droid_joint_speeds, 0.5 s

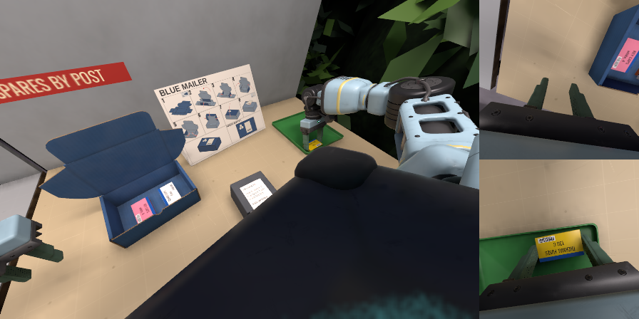R joints 114 77 -116 67 -82 89 -5, 350 -653 19, -36 4 -93, 12 99 0, 79. L joints 127 47 -107 113 -82 81 -116, 450 218 132, -1 1 -100, 0 -100 -1, 40. Torso joints 447. Base. Head -40 48. Camera 151 -51 509, 51 -43 -74, -64 -77 0

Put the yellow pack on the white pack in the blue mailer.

[0.00, 0.01, 0.00, 0.00, 0.00, 0.00, 0.00, 0.34, 0.00, 0.00, 0.00, 0.00, 0.00, 0.00, 0.00, 0.64, 0.000, 0.000, 0.000, 0.000, 0.00, 0.00]
